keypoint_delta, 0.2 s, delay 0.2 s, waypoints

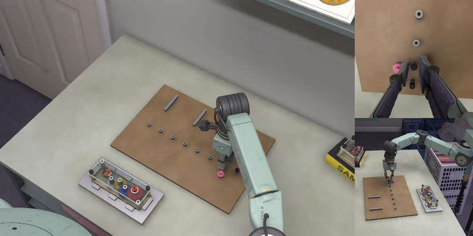R 143 1104 686, 0 100 0, 48 0 88, 20. Base. Camera 1148, 0 80 61, 100 -1 0

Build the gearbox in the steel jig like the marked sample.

R500499500509501518490501483 B500500500
